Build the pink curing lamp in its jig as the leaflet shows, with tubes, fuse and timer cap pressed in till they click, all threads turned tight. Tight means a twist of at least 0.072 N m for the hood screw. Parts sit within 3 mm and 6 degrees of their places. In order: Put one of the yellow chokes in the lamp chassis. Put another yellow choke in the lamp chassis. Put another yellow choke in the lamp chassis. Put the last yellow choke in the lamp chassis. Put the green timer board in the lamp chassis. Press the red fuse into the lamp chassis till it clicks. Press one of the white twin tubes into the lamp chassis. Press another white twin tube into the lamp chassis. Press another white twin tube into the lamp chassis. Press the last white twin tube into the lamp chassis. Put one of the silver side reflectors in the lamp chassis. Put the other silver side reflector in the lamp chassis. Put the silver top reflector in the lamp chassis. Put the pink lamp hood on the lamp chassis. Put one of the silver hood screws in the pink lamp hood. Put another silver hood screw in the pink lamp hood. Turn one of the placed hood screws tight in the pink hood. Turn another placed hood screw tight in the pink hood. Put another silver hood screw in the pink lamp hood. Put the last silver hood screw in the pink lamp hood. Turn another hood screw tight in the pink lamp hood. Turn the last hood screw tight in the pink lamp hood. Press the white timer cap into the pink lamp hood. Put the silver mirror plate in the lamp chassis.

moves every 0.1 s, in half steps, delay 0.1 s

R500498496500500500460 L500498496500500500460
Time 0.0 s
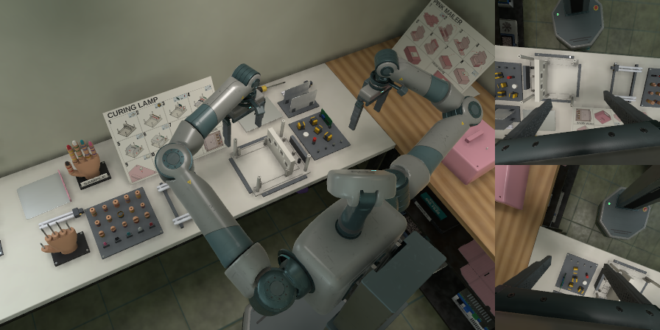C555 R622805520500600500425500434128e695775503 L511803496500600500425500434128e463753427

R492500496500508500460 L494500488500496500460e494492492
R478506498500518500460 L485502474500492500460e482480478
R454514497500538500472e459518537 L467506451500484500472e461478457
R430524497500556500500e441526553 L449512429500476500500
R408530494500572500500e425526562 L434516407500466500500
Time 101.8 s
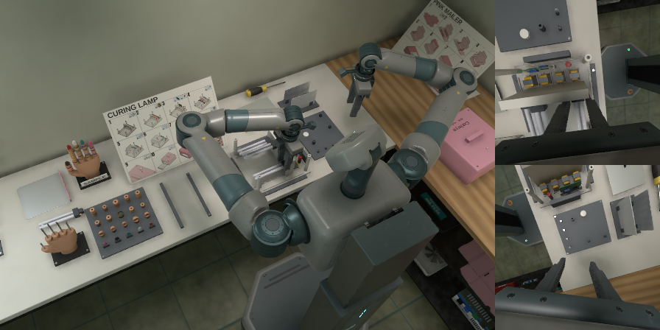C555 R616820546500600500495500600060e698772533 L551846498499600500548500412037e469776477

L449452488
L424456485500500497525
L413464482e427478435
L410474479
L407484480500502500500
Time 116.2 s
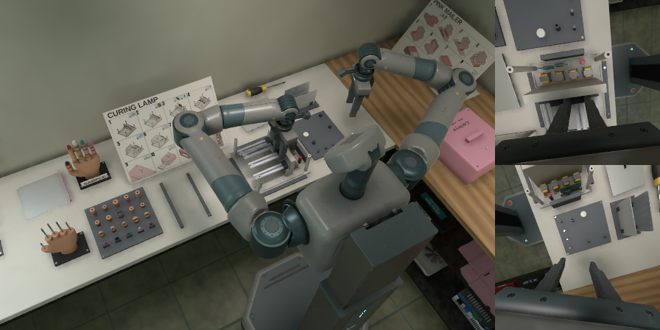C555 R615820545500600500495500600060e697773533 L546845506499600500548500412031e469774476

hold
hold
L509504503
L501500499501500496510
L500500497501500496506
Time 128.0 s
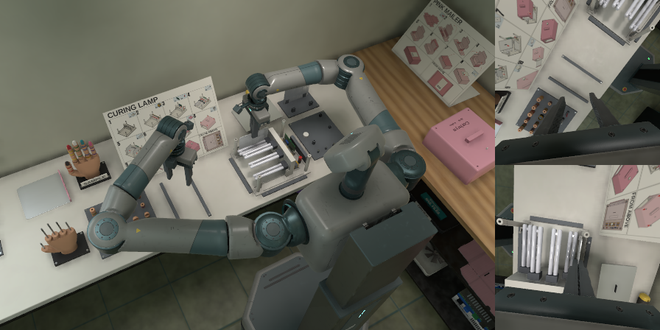C555 R522840524500600500452500588001e604775548 L458821459500600500594500467060e424769382

R504512498
R504512498
R504512498
R503512500
R501512499
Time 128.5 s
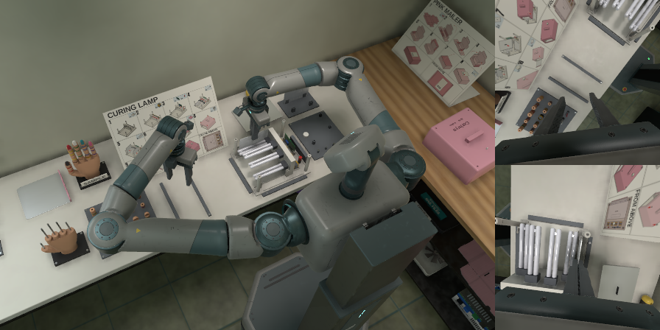C555 R522843524500600500452500588001e604777548 L458821459500600500594500467060e424769382

R501512499
R501512499
R503512500
R503510500
hold
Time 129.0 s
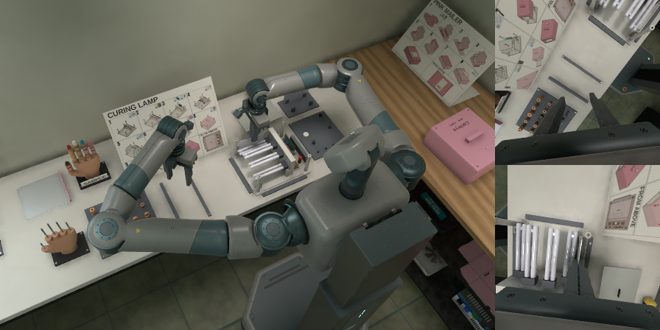C555 R522846524500600500452500588001e604779548 L458821458500600500594500467060e424769382

R503498500
hold
hold
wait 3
R501498499501500501513
hold
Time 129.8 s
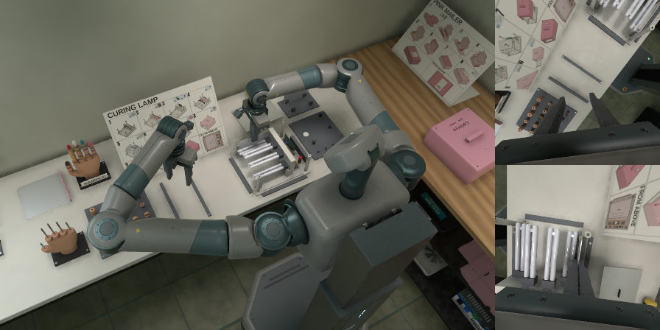C555 R522846524500600500452500588006e604779548 L458821459500600500594500467060e424769382

hold
hold
R504480498
R504464498
R506446503
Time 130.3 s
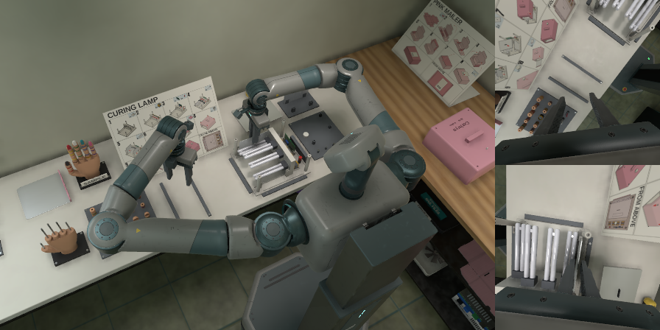C555 R522845524500600500452499588014e604777548 L458821459500600500594500467060e424769382

R510444510
R525450526
R540464542499500499524
R558474567
R576482586
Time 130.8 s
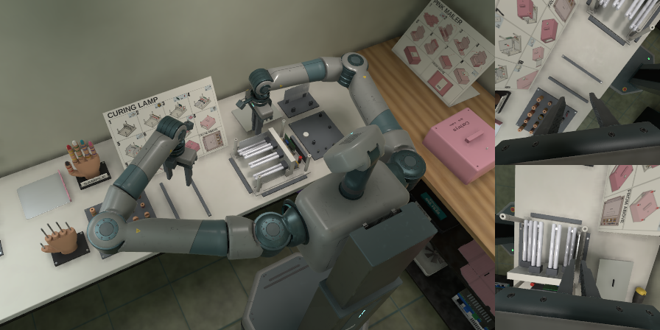C555 R526835529500600500452500588028e611772550 L458821458500600500594500467060e424769382

R587486600
R593490605
R595492609
R595496609
R596500611
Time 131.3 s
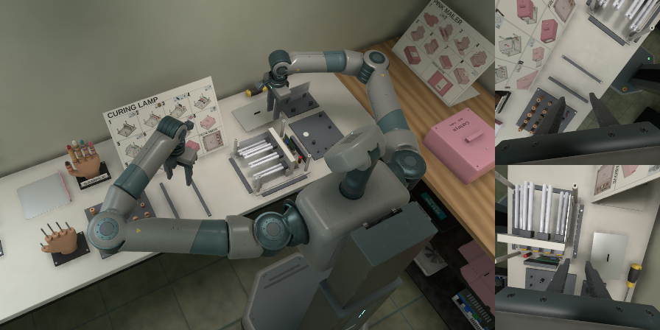C555 R545832551500600500452500588038e632773553 L458821459500600500594500467060e424769382

R596502611
R596502611
R593502608e561500496
R584502597
R574502585
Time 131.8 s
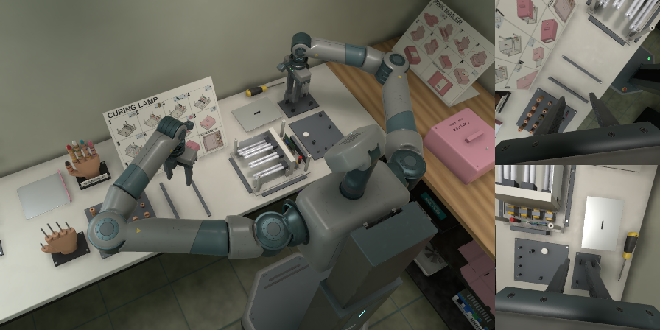C555 R565833575500600499452501588038e648774552 L458821459500600500594500467060e424769382

R556500563503498500500
R540500545
R522500523
hold
hold
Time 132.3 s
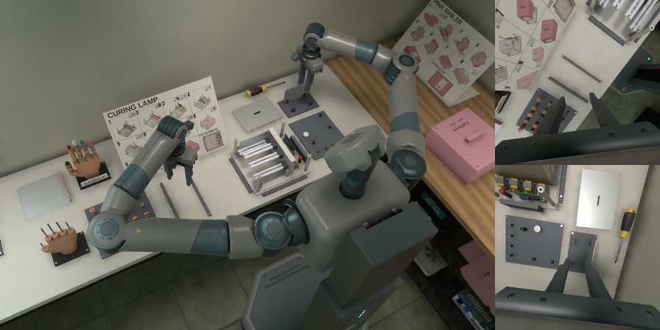C555 R575833587500600500452500587038e652774552 L458821459500600500594500467060e424769382

R501498499
hold
R500498500500500500486
R495504509
R488512522500502500500
R480520536
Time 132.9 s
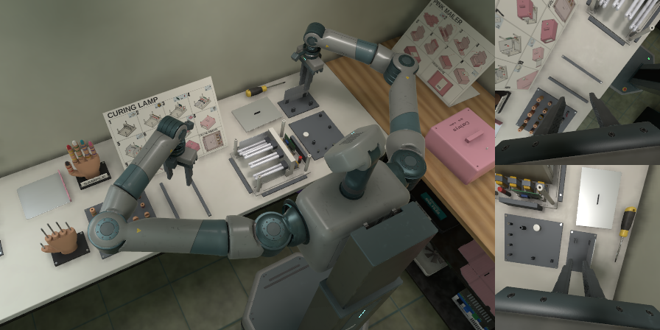C555 R574834589500600500452500588024e651774552 L458821459500600500594500467060e424769382

R478526542
R480528536
R488530525
R495530512
R499530504
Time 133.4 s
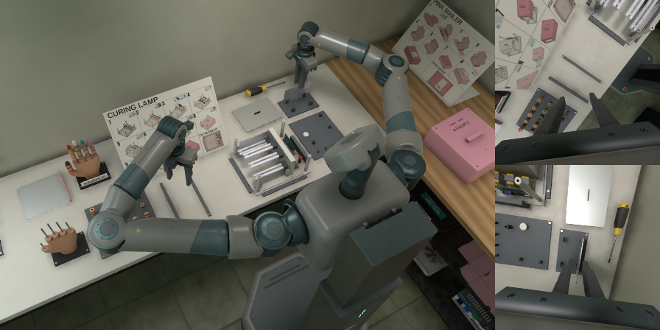C555 R570840595500600500452500588024e644777553 L458821459500600500594500467060e424769382

R501530501
R503526500
R501518499
hold
R501500499
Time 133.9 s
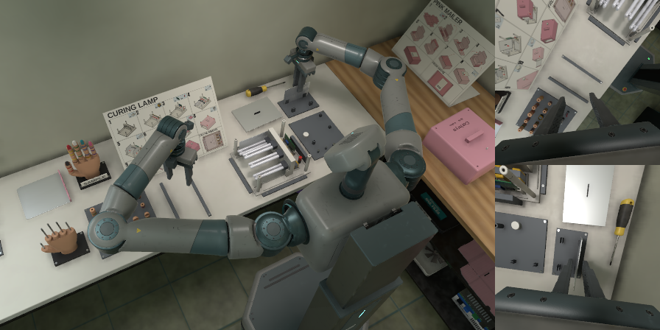C555 R570846596500600500452500588024e644780553 L458821459500600500594500467060e424769382

hold
R501498499500500500476
hold
hold
hold
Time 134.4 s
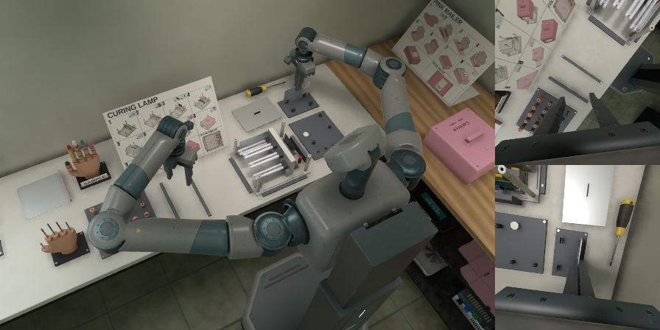C555 R569846596500600500452500588001e644780553 L458821459500600500594500467060e424769382

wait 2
R503480500
R503460497
R500438492
R498432479
R490430455
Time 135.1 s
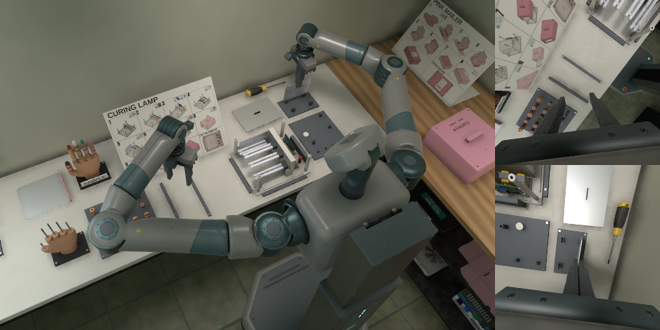C555 R569838595500600500452500588001e644776553 L458821459500600500594500467060e424769382

R483432430
R476432402
R473428385e500462497
R469432371e494464497
R465440364e486466498
